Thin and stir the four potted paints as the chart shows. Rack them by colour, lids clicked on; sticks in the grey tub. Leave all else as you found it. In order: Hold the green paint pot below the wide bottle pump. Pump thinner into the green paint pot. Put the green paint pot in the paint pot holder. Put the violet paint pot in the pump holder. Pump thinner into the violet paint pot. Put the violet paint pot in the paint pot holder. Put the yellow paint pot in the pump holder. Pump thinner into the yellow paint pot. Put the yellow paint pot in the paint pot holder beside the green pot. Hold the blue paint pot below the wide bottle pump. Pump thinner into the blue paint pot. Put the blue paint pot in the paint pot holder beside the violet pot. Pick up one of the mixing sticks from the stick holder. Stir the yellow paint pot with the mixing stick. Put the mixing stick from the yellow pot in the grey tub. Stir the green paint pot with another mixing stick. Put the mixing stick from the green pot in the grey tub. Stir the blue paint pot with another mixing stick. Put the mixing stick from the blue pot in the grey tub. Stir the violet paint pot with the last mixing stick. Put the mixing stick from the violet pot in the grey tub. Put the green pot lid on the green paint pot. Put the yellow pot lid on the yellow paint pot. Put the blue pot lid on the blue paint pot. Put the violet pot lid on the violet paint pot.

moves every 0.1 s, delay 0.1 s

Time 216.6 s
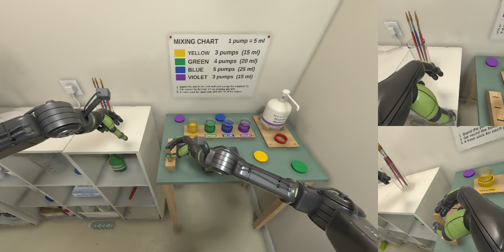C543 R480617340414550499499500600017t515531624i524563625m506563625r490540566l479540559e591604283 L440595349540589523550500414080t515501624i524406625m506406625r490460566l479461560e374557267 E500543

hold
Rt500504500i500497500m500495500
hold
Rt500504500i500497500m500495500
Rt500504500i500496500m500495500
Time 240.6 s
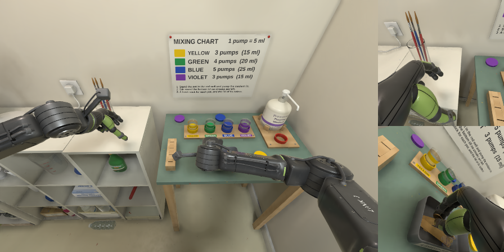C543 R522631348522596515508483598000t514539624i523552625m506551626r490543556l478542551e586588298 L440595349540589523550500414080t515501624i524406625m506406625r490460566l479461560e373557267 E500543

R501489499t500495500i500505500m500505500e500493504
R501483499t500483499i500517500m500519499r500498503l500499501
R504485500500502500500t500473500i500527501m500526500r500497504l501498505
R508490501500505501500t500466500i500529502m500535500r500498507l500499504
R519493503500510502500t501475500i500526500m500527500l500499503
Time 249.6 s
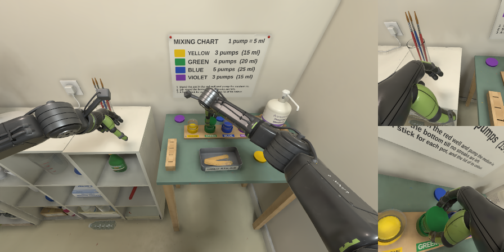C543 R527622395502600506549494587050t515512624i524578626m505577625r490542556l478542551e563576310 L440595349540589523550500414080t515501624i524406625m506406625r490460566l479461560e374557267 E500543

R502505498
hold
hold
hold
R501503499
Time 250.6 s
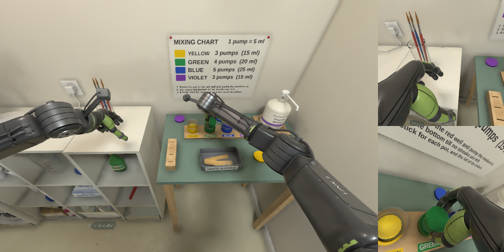C543 R527624396503600509549491587050t514512624i524578626m505577625r490542556l478542551e563578310 L440595350540589523550500414080t515501624i524406625m506406625r490460566l479461560e374557268 E500543

R502505499
R502500499
R501494499
R501489498
R501489498
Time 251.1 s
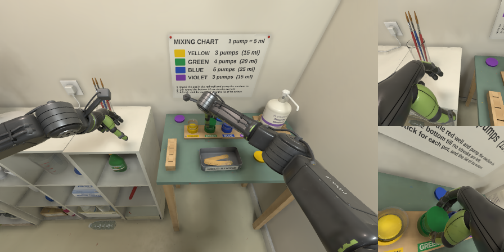C543 R527624395503600507549492587050t514512624i524577626m505577625r490542556l478542551e563578309 L440595349540589523550500414080t515501624i524406625m506406625r490460566l479461560e374557267 E500543

hold
hold
hold
hold
R501505499t502529495i498485497m500488497
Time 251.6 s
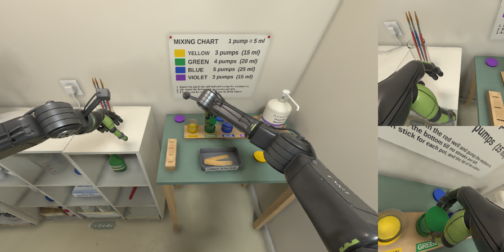C543 R527621395503600508549492587050t514512624i524577626m505577625r490542556l478542551e563577309 L440595349540589523550500414080t515501624i524406625m506406625r490460566l479461560e373557266 E500543

R501510499t501510499i499495499m500496499
R501508498t500499500i500501500m500501500
Rt500497500i500503500m500503500
R501499498t500495500i500505500m500504500
R501497499t501486499i500516499m500517500r500500503l500499504
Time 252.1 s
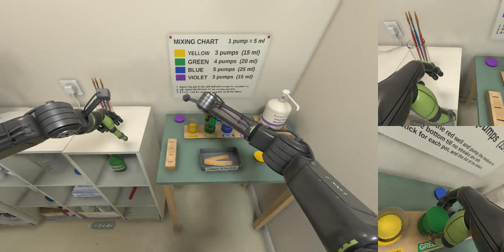C543 R527624395503600508549492587055t514509624i524580626m505579625r490542556l478542551e563578309 L440595349540589523550500414080t515501624i524406625m506406625r490460566l479461560e373557267 E500543

R501491499t501486500i500517500m501518500r500499504l500499503e500493503
R502486499t501491500i500512500m501512500r500498507l501498506
R503484497t501498500r500499504l500500503
R505484493t500501500r500500504l500500503
R515486482499500500500t500501500i500499500r500500502l500500502
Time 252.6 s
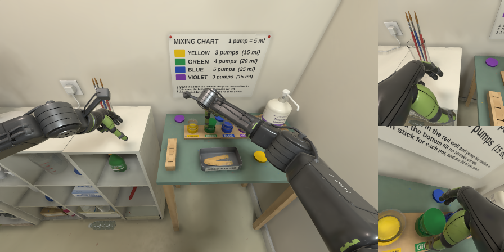C543 R527620395503600508549492587087t515495624i524598626m506597625r490541562l478540557e564576309 L440595349540589523550500414080t515501624i524406625m506406625r490460566l479461560e374557266 E500543

R525489471498500500500r500500502
R532496462r500500502
R535502458498500501500l501500501
R537507457r500499501e547508477
R539509460498500501500e545505474
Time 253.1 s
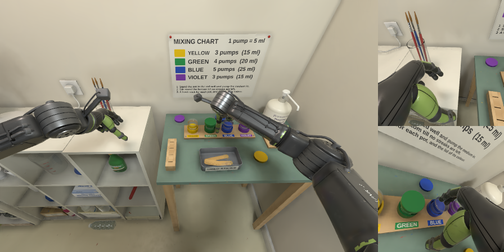C543 R540617380503600506549493587086t515496624i524597626m506597625r490541566l478540559e584579303 L440595349540589523550500414080t515501624i524406625m506406625r490460566l479461560e373557266 E500543

R541512463497500501500e543504471
R544512466l500499500e541502468
R547513469498500500500e540499466
R547512473498500500500
R546512478498500501500
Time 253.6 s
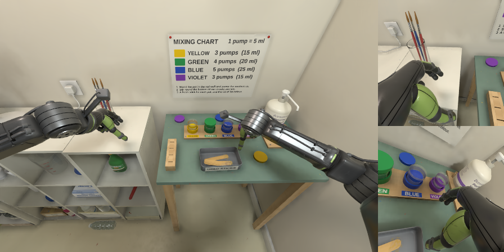C543 R562623361502600503549497587086t515496624i524597626m506597625r490540566l479539559e608580287 L440595349540589523550500414080t515501624i524406625m506406625r490460566l479461560e373557267 E500543

R541510482498500501500
R530507488
R519504493
R508501496
R502500498
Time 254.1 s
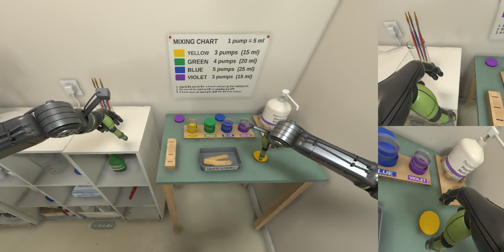C543 R580628353501600500549499587086t515496624i524597626m506597625r490540566l479539559e619578273 L439594349540589523550500414080t515501624i524406625m506406625r490460566l479461560e373557267 E500543

hold
hold
R499505499t500506500i500496500m500495500
R498512500
R498517500t500505500i500496500m500495500
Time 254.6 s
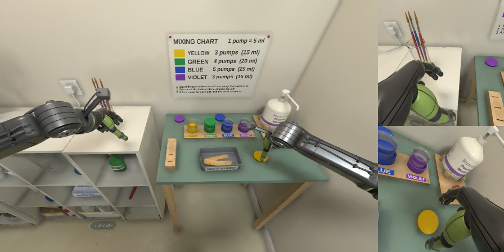C543 R580629353501600500549499587083t515498624i524596626m506596625r490540566l479539559e620578273 L440595349540589523550500414080t515501624i524406625m506406625r490460566l479461560e373557267 E500543

R499518500500501501500t500505500i500496500m500495500
R499516499t500505500i500496500m500495500
R500512499500500500500t500505500i500496500m500495500
R500508499t500505500i500496500m500495500
R500505499t500505500i500496500m500495500
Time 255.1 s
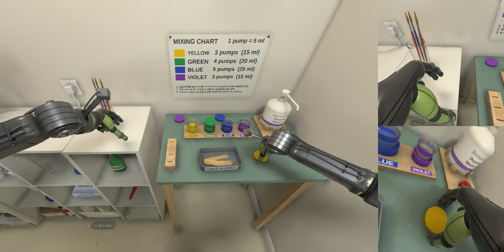C543 R580638353500600500550500587067t515506624i524589626m506588625r490540566l479539559e618582272 L440595349540589523550500414080t515501624i524406625m506406625r490460566l479461560e373557267 E500543

Rt500505500i500496500m500495500
Rt500504500i500495500m500495500
Rt500504500i500495500m500495500
Rt500504500i500495500m500495500
Rt500501500i499500500m500499500
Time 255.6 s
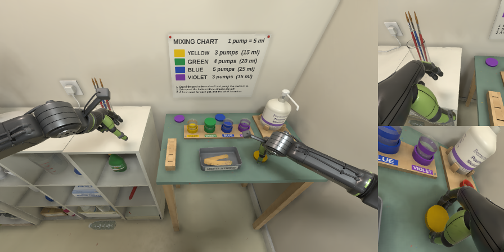C543 R580639353500600500550500587055t515512624i524582626m506582625r490540566l479539559e618582273 L440595349540589523550500414080t515501624i524406625m506406625r490460566l479461560e373557267 E500543

Rt500507500i500498500m500497500r500501499
Rt501514499i499494500m500494499r500500497l500500498
Rt501518497i500491499m500492498l501500497
Rt501521497i499489499m500490498r500500497
R500499499t502531492i499484497m500485496r500500497l501501497
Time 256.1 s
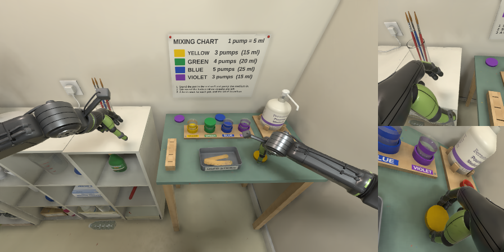C543 R580639353500600500550500587052t515514624i524582626m506581625r491540564l479539557e618582273 L440595349540589523550500414080t515501624i524406625m506406625r490460566l479461560e373557267 E500543

R500497499t503534491i498482497m500483496
R500492499t503536490i498480496m500481495r500500497l500500498e501494502
R500487499l500500498
R500484499i498480497r499500497l500500498
R497483501
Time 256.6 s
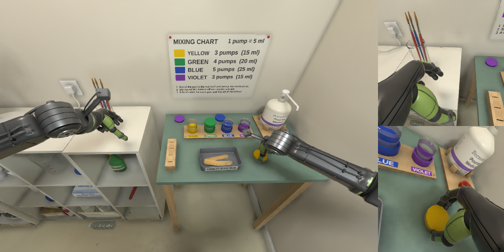C543 R580637353500600500550500587050t515515624i524581625m506580625r491540559l479539554e619580273 L440595349540589523550500414080t515501624i524406625m506406625r490460566l479461560e373557267 E500543

R489476506500499500500r500501498l500501498
R478472511500498500500
R467472517500497500500
R459477522r499502499l500501499
R455482524500498500500
